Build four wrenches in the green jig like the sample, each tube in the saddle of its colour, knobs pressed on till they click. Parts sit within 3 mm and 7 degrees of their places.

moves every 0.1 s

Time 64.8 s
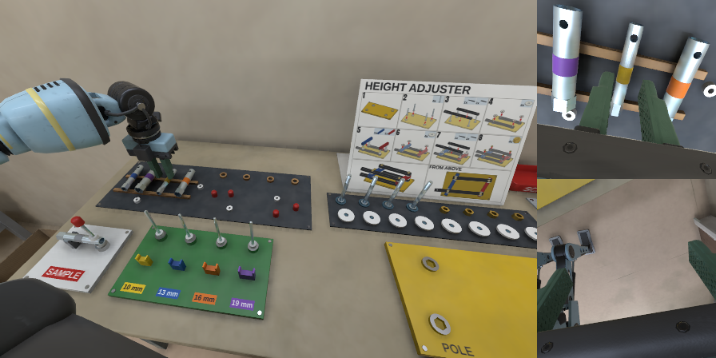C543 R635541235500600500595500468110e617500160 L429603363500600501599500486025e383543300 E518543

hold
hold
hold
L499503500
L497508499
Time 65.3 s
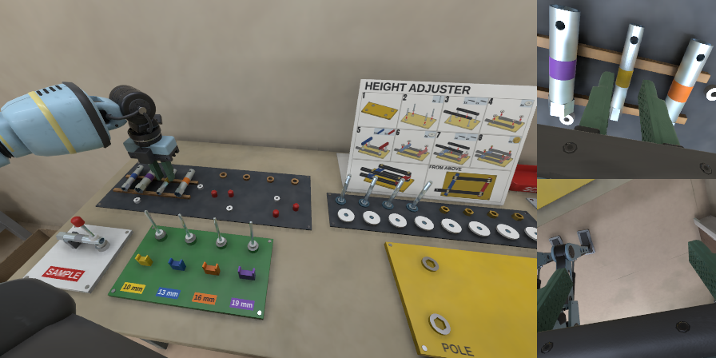C543 R635541235500600500595500468110e617500161 L429604363500600501599500486025e383544300 E518543

L497512499
L499513500
L500510500
L501506500
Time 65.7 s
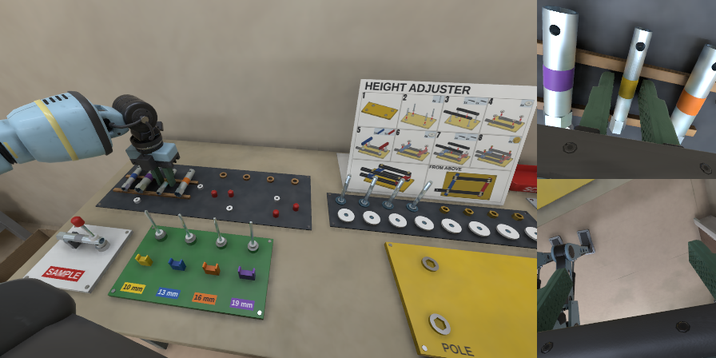C543 R635541235500600500595500468110e617500160 L428609363500600501599500486025e383546300 E518543

L501503500
hold
hold
L500500500500500500475
hold
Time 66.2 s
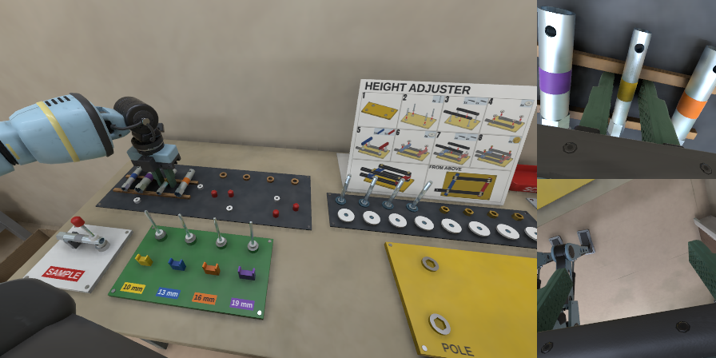C543 R635541235500600500595500468110e617500161 L428610363500600501599500486024e383546300 E518543

hold
hold
hold
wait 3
L500487497
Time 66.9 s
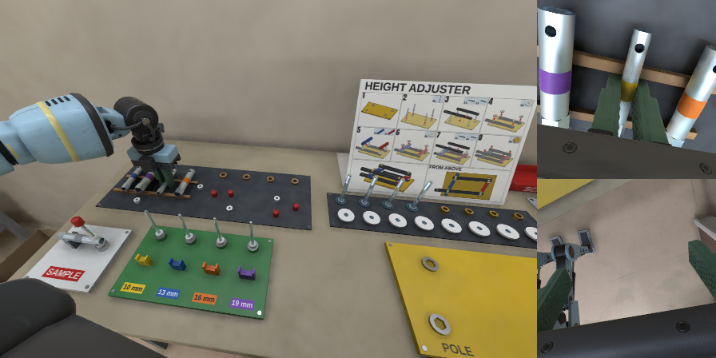C543 R635541235500600500595500468110e617500161 L428610363500600501599500486012e383546300 E518543

L502474491
L505468477
L508467463
L508467456
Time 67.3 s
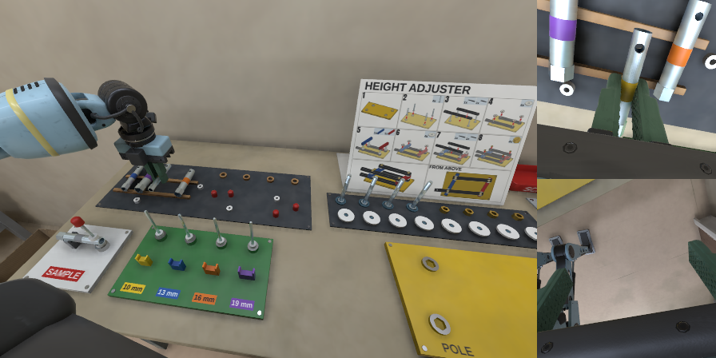C543 R635541235500600500595500468110e617500160 L430597353500600502599500486012e378543295 E518543

L509469454
L509471454e486491485
L510472453e489492485
L510480450e490495485
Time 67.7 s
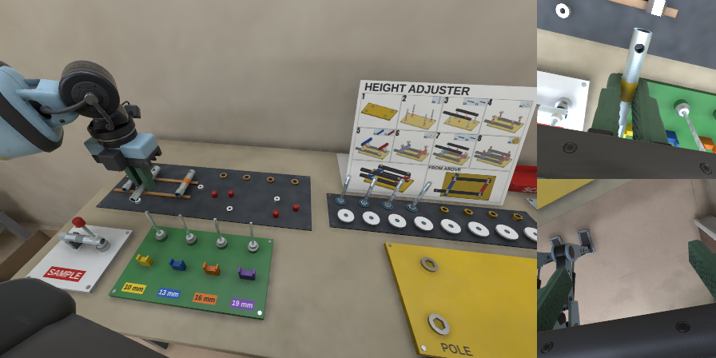C543 R635541235500600500595500468110e617500161 L434584333500600502599500486012e371540288 E518543

L510490448
L511496450
L510501454
L506508470
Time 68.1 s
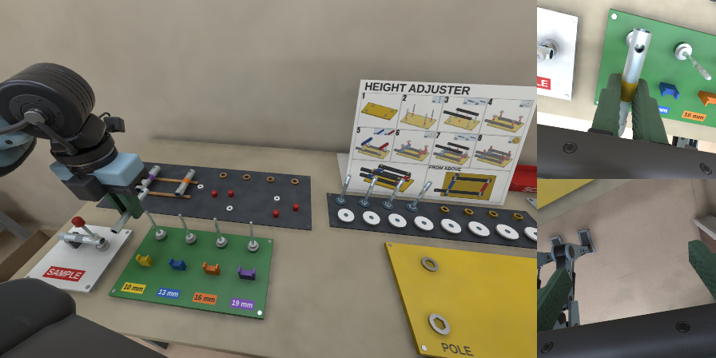C543 R635541235500600500595500468110e617500161 L439581311500600502599500486012e367540282 E518543

L503513487
L501510496
hold
hold
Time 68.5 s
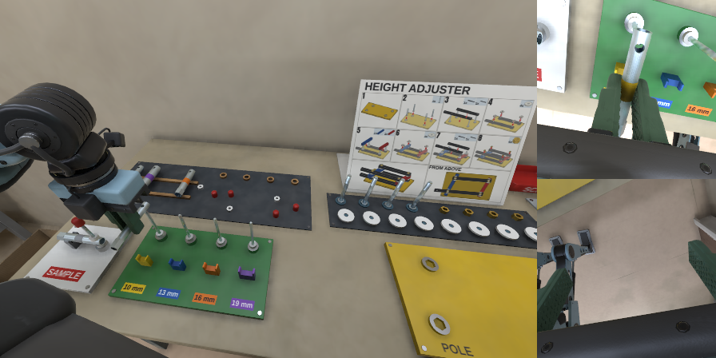C543 R635541235500600500595500468110e617500161 L439585308501600501599500486012e366541281 E518543

hold
L500501501
L500503501
L500504500
L500506499
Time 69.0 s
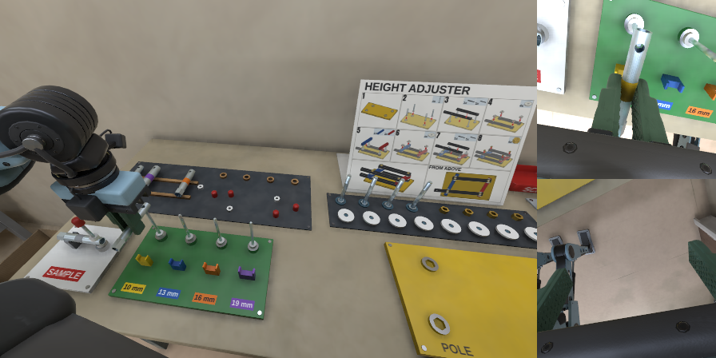C543 R635541235500600500595500468110e617500161 L439586308501600501599500486012e366541281 E518543

L500509500
L500513500
L500521500500500502500
L500528500500500504500
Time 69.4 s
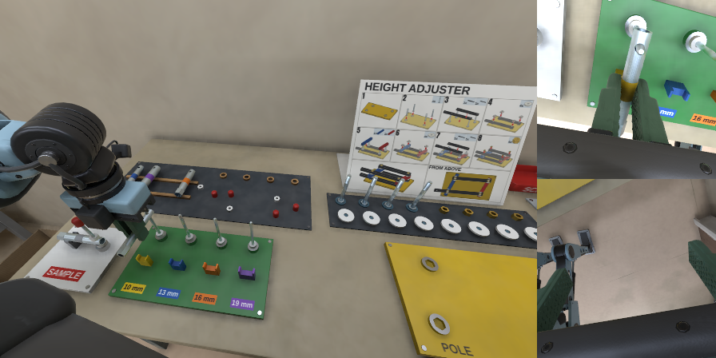C543 R635541235500600500595500468110e617500161 L439593308499600501599501486012e367542281 E518543

L500530500501500504500
L499528500501500503500
L499520500500500502500
L500510500
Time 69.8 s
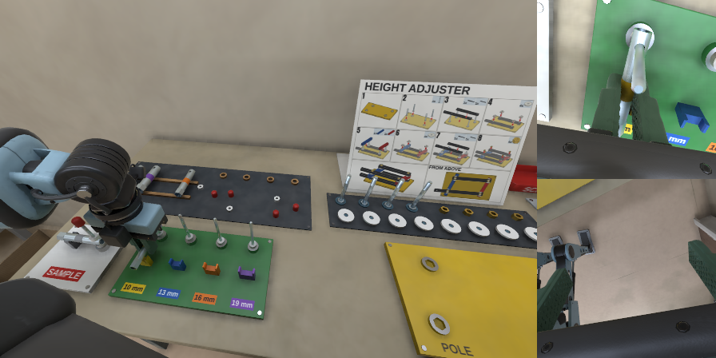C543 R635541235500600500595500468110e617500161 L439604308494600501599506486012e368545284 E518543

L500504500
L500501500
hold
hold
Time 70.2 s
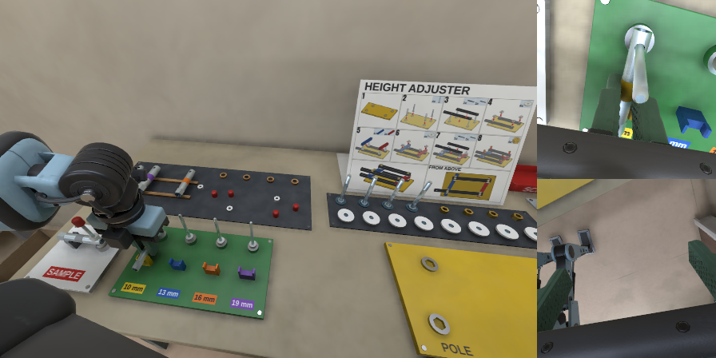C543 R635541235500600500595500468110e617500161 L439605308494600502599506486012e368545284 E518543

hold
L500500500500500500515
hold
hold
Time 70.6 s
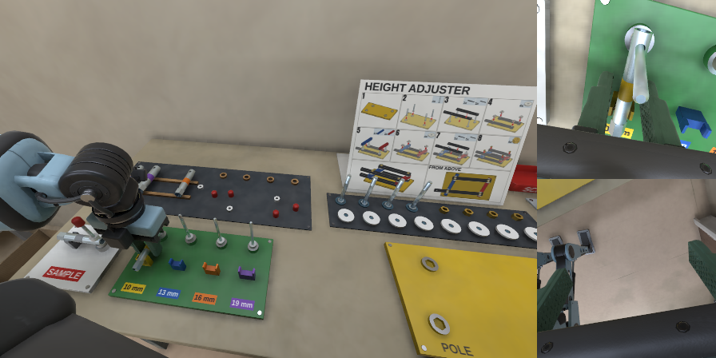C543 R635541235500600500595500468110e617500161 L439605308494600502599506486027e368545284 E518543

hold
L501497505
L502491515e504493507
L503488528
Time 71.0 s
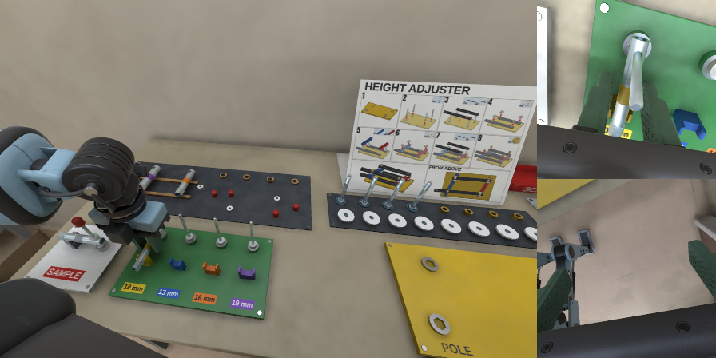C543 R635541235500600500595500468110e617500161 L439603311494600501599506486027e369544285 E518543

L505489541500499499500
L504484543
L500472534500499499500
L490471529
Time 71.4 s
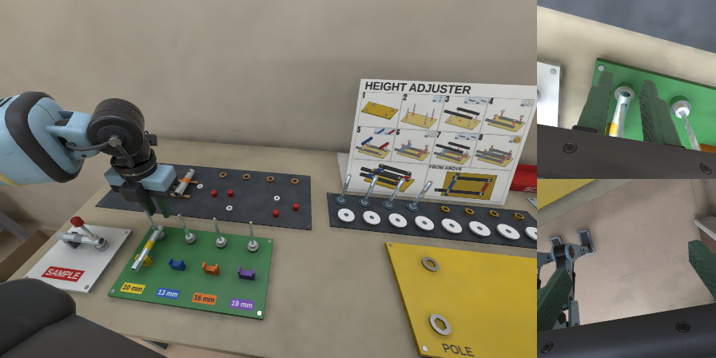C543 R635541235500600500595500468110e617500160 L441595328496600501599505488027e374541291 E518543

L475483531501498499500
L466495534
L462501535500498499500
L463504534
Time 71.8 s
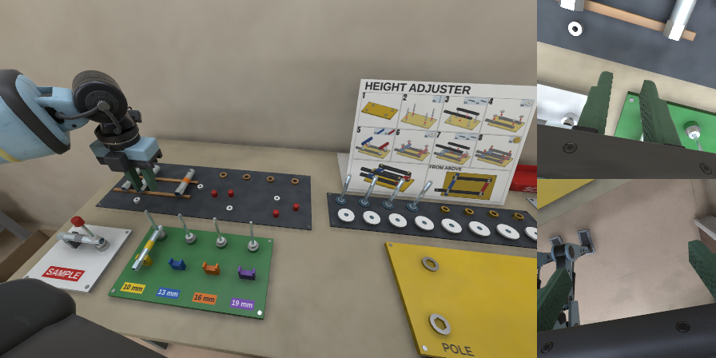C543 R635541235500600500595500468110e617500160 L427591343497600501599503490027e372541289 E518543

L463507534500499499500e498498499
L464510534501499499500
L464510535501498499500
L466513533
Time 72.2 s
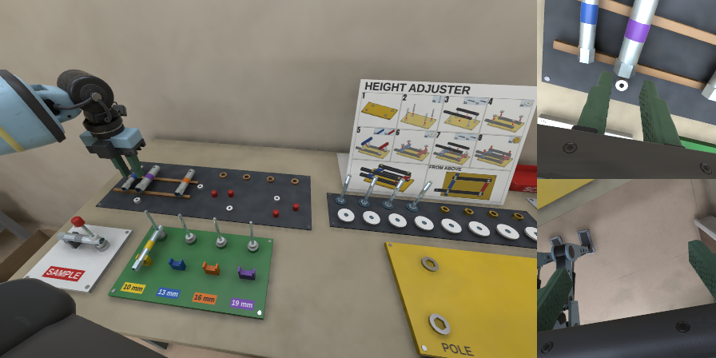C543 R635541235500600500595500468110e617500161 L411594358499600501600501492027e373542290 E518543

L470515529501499499500
L478517521501498499500
L489516510
L498512503501499500500
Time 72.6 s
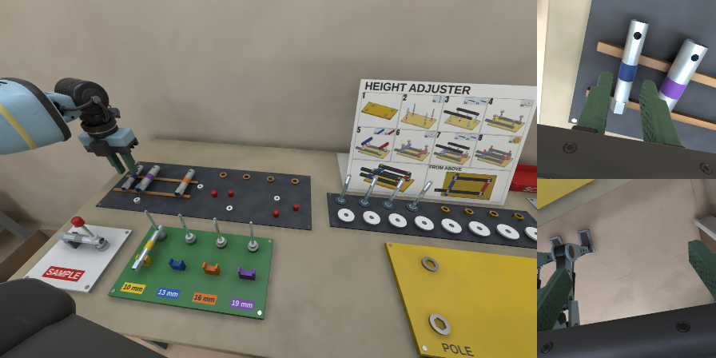C543 R635541235500600500595500468110e617500160 L401601367500600501600500495027e376544293 E518543

hold
hold
L500500500
hold
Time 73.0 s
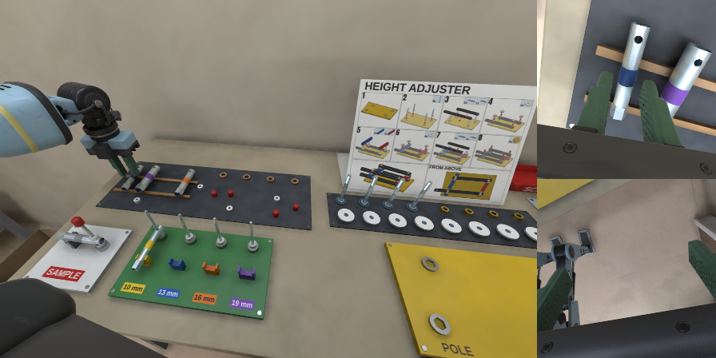C543 R635541235500600500595500468110e617500161 L401603367500600502600500495027e376544293 E518543

L500505500
L501514500
L500517500
L500514500
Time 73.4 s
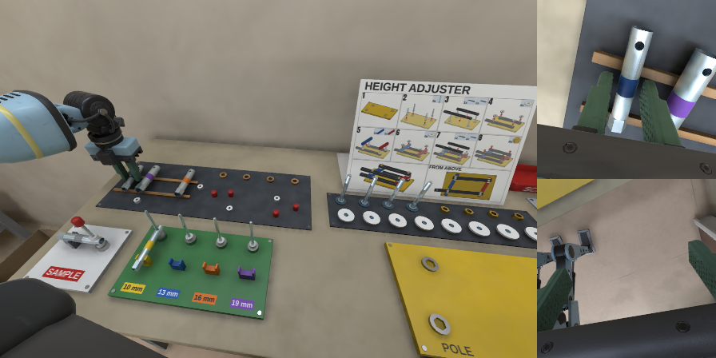C543 R635541235500600500595500468110e617500160 L401608367500600502600500495027e376545293 E518543

L500508500
hold
hold
L500505500499500500473
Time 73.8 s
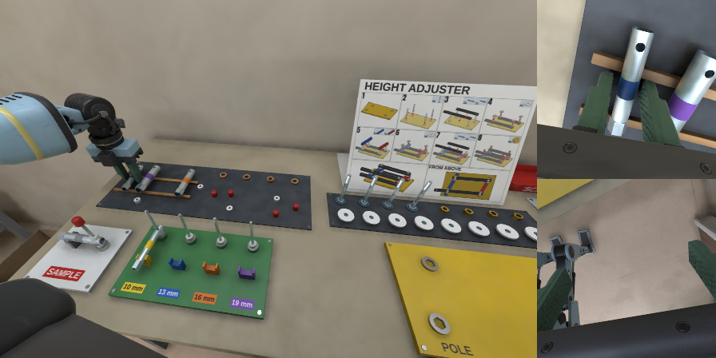C543 R635541235500600500595500468110e617500161 L401608368501600502600500495027e376546294 E518543

hold
hold
hold
hold
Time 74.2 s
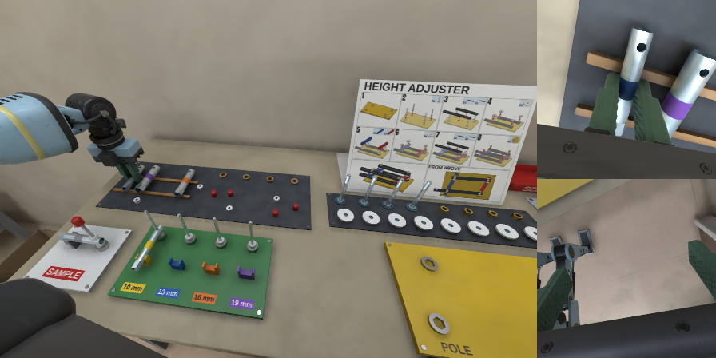C543 R635541235500600500595500468110e617500161 L402608368501600502600499495015e376546294 E518543

hold
hold
L498492500
L502480500
L516474499500501498500
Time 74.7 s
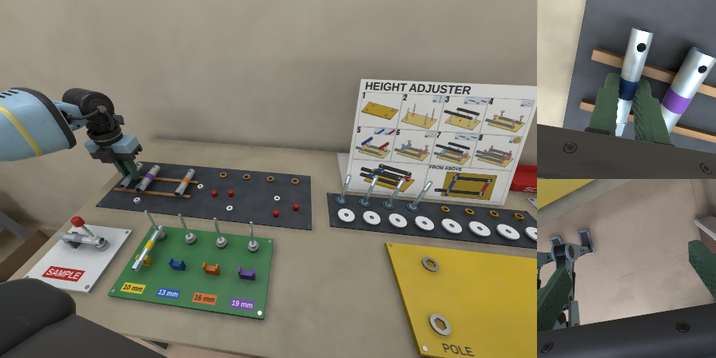C543 R635541235500600500595500468110e617500160 L402604367500600501600500495015e376545293 E518543

L529478496500503496500
L540488494499503495500e506493506
L545497494499503495500
L539506495499503495500
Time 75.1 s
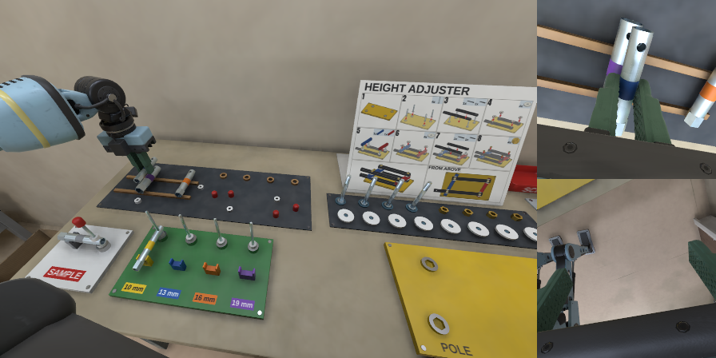C543 R635541235500600500595500468110e617500161 L419599365507600500599493491015e379543296 E518543

L529512496499503494500
L516514498500503494500
L506512499500502495500
L501507499500501496500
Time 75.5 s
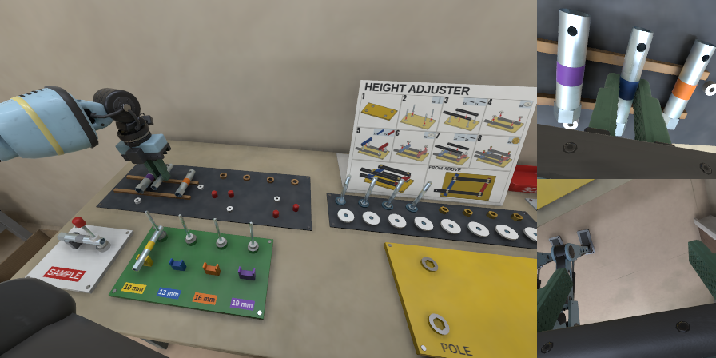C543 R635541235500600500595500468110e617500161 L427605364515599499598485487015e380545297 E518543

hold
hold
hold
L500505501
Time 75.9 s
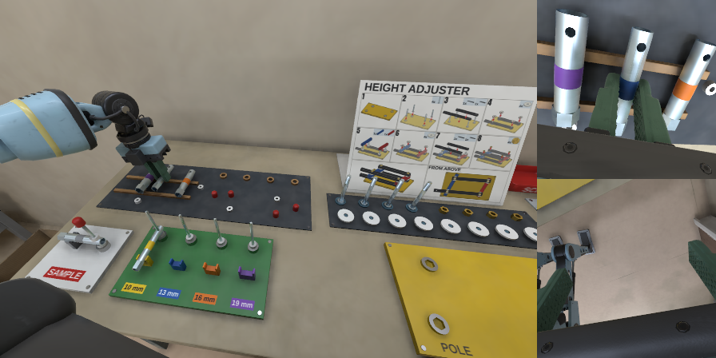C543 R635541235500600500595500468110e617500161 L427605364517599499598483487015e379546297 E518543

L499510500
L499509500
L500505500500500500510
L500502500500500500506
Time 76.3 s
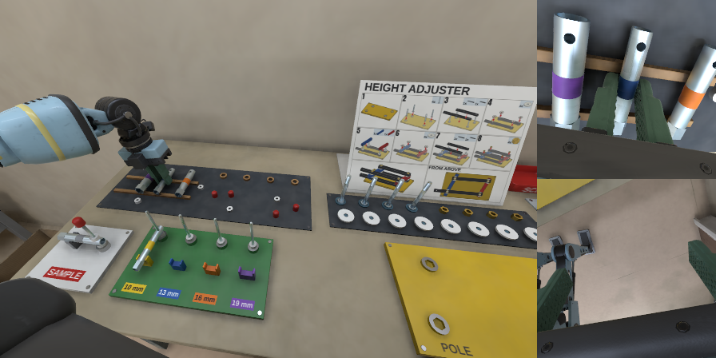C543 R635541235500600500595500468110e617500161 L427609364517599499598483487025e380547297 E518543

hold
hold
hold
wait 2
L499494500500500500507
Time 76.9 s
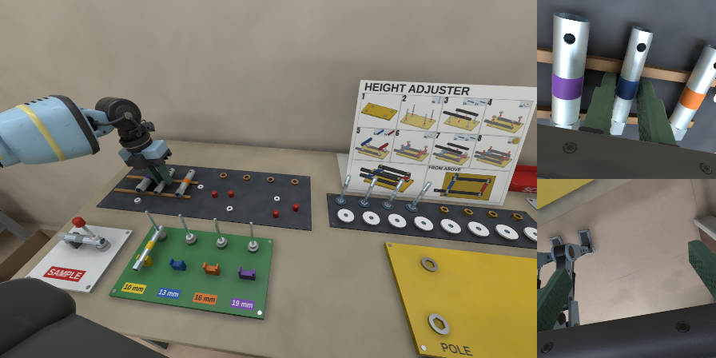C543 R635541235500600500595500468110e617500161 L427609364517599499598483487021e380547297 E518543

L498487500500500501500
L499483500500500505500
L500484500501500509500
L501494500501501510500
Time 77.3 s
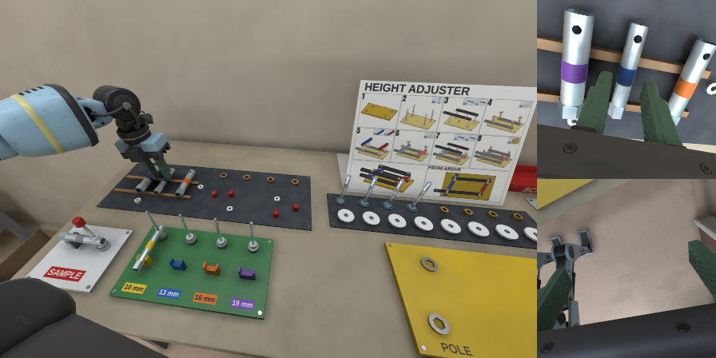C543 R635541235500600500595500468110e617500161 L426602364510600500599490487028e380545298 E518543

L500503499501501510500
L500505499501500506500
hold
hold
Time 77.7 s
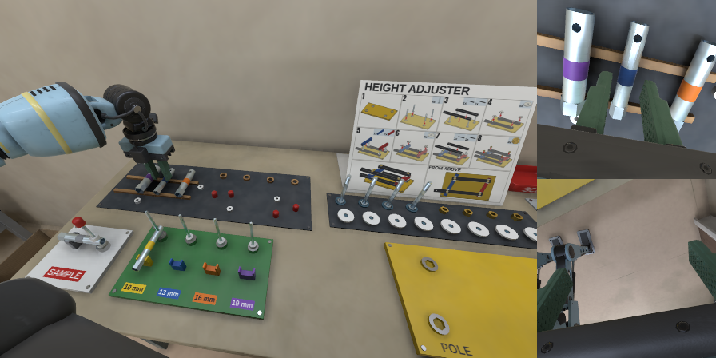C543 R635541235500600500595500468110e617500161 L426603364501600501599500486028e382544299 E518543

hold
L500509500
L500517500
L500517500
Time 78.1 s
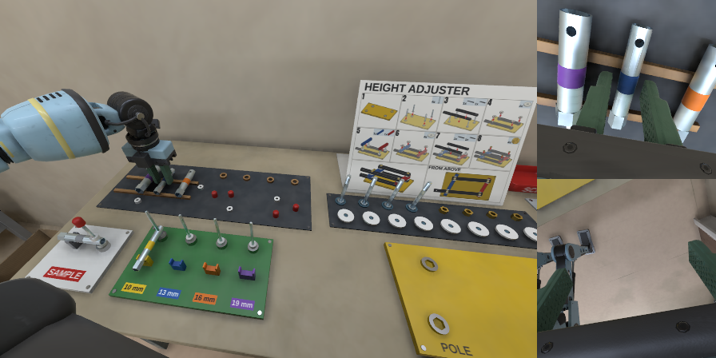C543 R635541235500600500595500468110e617500161 L426608364501600501599500486028e382546299 E518543

L500511500
L500505500500500501500
hold
L500500500500500500500
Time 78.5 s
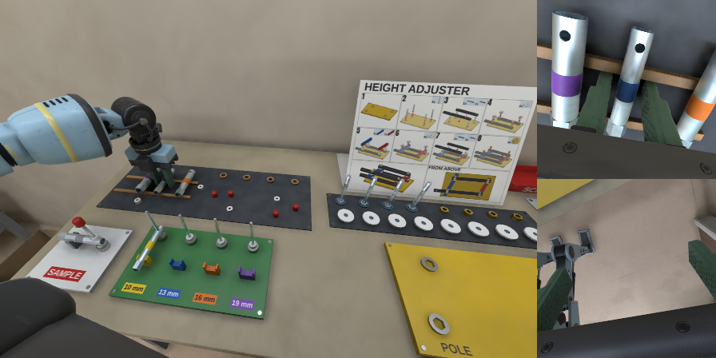C543 R635541235500600500595500468110e617500161 L426610364500600501599500486028e382547300 E518543

L500500500500500500472
hold
hold
hold
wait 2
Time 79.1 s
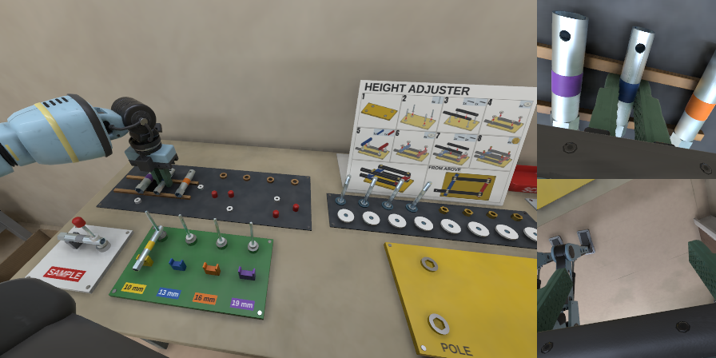C543 R635541235500600500595500468110e617500161 L426610364500600501599500486015e383547300 E518543

L500486500
L501473498e498488499
L507466486
L514465472
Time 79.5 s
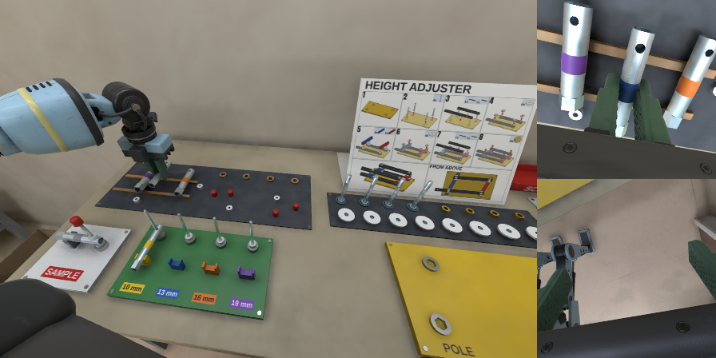C543 R635540234500600500595500468110e617500160 L428599361500600501599501486015e381542298 E518543

L520467463
L522472459
L523474458
L524475457
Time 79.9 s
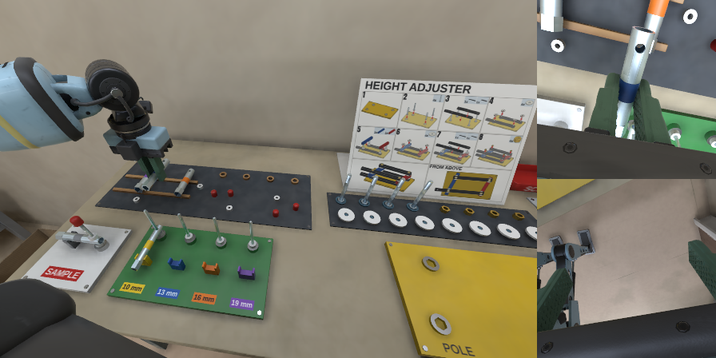C543 R635540234500600500595500468110e617500160 L437586344500600502599500486015e377539294 E518543

L524482454
L525489452e499494498
L526495452e502493501
L526499452
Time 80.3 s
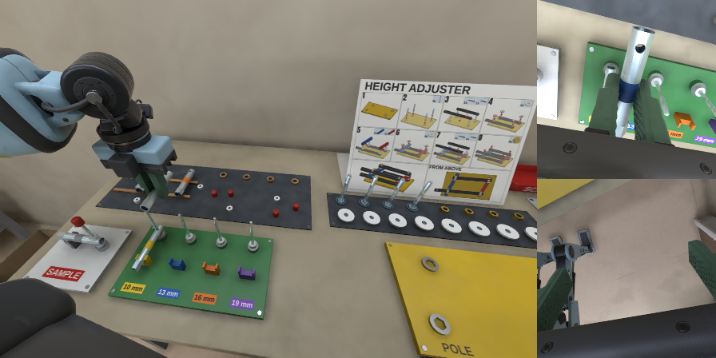C543 R635541235500600500595500468110e617500161 L448581323500600502599500486015e376536293 E518543

L525501454
L523503459
L515508473
L507512488
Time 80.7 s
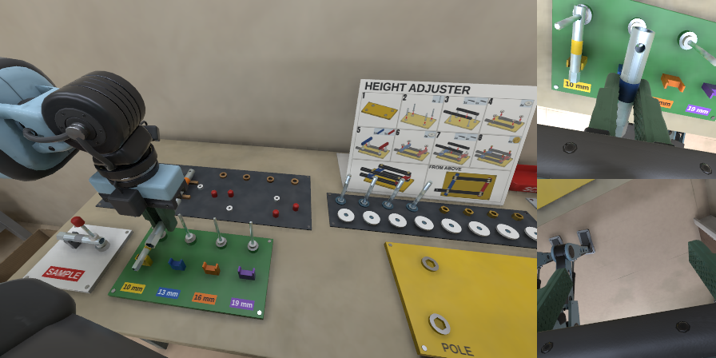C543 R635541235500600500595500468110e617500161 L456582306500600502599500486015e379536296 E518543

L502509496
L501503499
hold
hold
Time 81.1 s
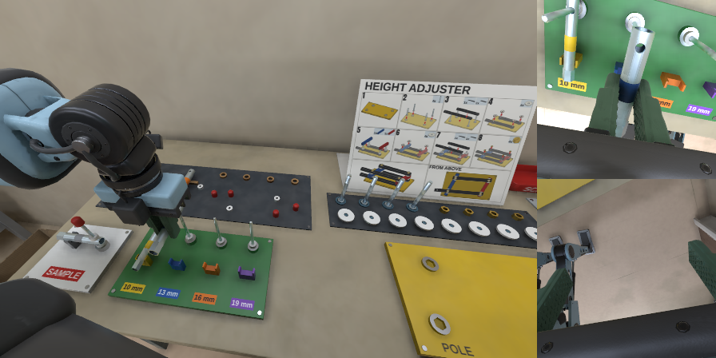C543 R635541235500600500595500468110e617500161 L457585305500600501599500486015e380536297 E518543

L500502500
L500503500
L500504500
L500506500
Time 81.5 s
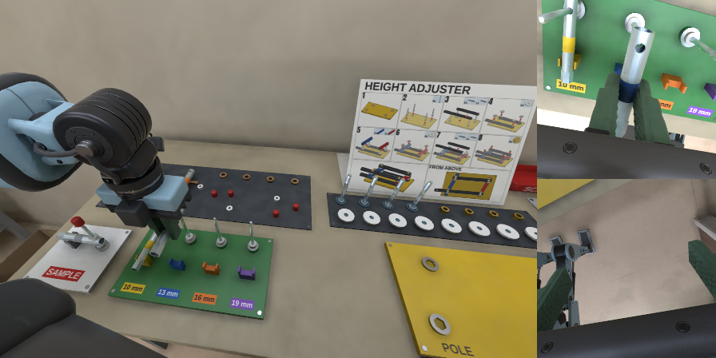C543 R635541235500600500595500468110e617500161 L457586305500600501599500486015e380537297 E518543

L500511500
L500516500
L500522500500500501500e502504502
L500526500500500503500
